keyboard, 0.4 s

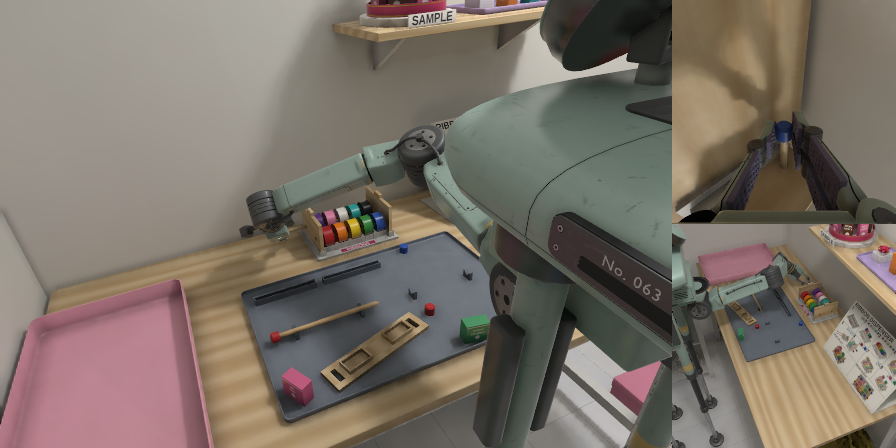R -194 619 1020, -2 69 73, -27 -70 66, 20. Base. Camera 668, -4 51 86, 100 7 0

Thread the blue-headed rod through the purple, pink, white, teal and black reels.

> d32 w13 x9
